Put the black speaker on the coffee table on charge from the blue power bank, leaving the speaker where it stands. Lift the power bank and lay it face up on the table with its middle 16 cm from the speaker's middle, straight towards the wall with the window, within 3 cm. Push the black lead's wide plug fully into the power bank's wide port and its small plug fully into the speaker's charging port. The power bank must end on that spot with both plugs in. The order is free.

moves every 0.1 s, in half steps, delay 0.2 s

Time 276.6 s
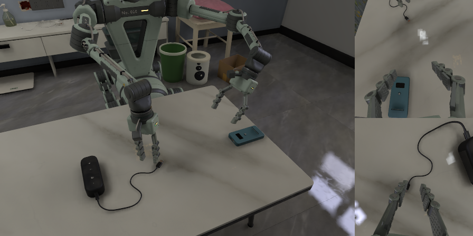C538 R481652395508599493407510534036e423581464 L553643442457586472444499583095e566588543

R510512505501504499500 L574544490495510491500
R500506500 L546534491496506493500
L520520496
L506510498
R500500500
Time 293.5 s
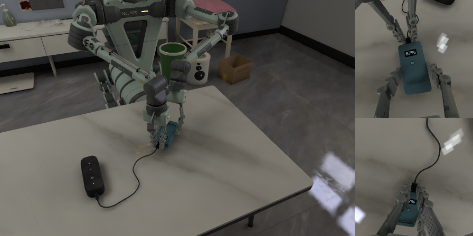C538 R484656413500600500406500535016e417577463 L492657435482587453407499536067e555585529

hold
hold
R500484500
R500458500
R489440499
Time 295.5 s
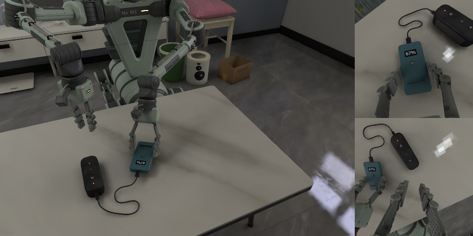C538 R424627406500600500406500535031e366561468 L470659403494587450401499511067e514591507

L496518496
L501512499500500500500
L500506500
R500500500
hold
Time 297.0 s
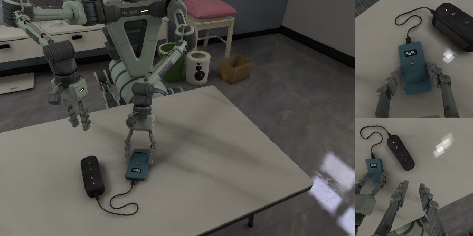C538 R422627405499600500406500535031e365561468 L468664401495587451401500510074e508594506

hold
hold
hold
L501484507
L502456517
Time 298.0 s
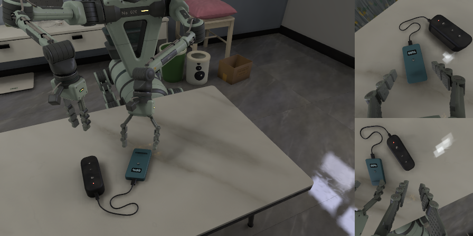C538 R422627405499600500406500535031e365561468 L469647406495586450401500510095e519584508

L501456513e514474506
L501476507e507482505
L500492503e501492501
Le501500501
hold
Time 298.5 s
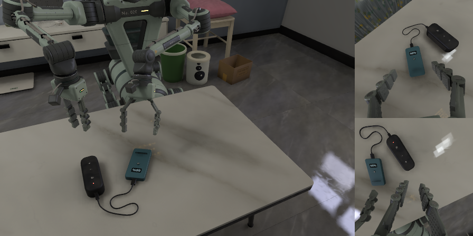C538 R422627405499600500406499535031e365561468 L469637410495587450401500510095e522577509

hold
hold
hold
hold
hold
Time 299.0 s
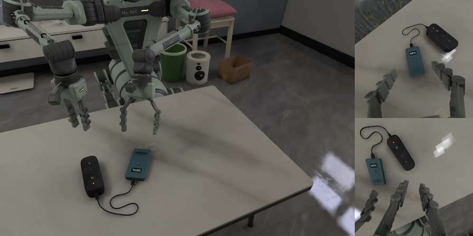C538 R422627405499600500406500535031e365561468 L469637410495587450401500510095e522577509

hold
hold
hold
hold
hold
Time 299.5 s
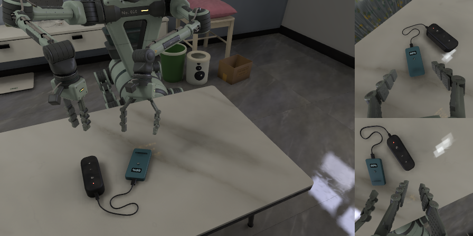C538 R422627405499600500406500535031e365561468 L469637410495587450401500510095e522577509

hold
hold
hold
hold
hold
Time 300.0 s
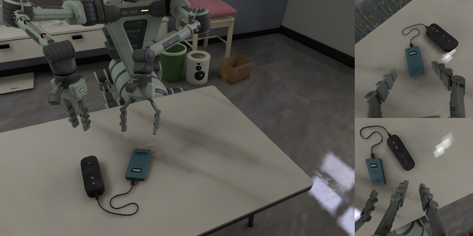C538 R422627405499600500406500535031e365561468 L469637410495587450401500510095e522577509

done
